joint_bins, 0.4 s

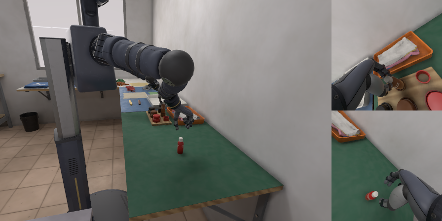R joints 70 77 -109 136 17 -62 90, 390 -288 156, 0 0 -100, 99 -11 0, 44, tips 15 18 124, 23 76 125, 6 77 126, -10 40 66, -21 39 60. L joints 71 48 -98 100 35 -50 69, 572 202 129, 1 0 -100, -99 11 -1, 12, tips 14 -31 124, 24 -60 126, 6 -56 125, -10 -43 56, -22 -42 51. Torso joints 815. Base. Camera -120 -930 522, 51 80 -33, 85 -53 3

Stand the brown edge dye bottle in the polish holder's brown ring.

128 128 128 128 128 128 128 117 128 128 128 128 128 128 128 128 128 128 128 128 128 128 128 120 129 129 134 98 122 143 0 128 128 128 128 128 128 128 128 128 128 128 128 128 128 128 128 128 128 128
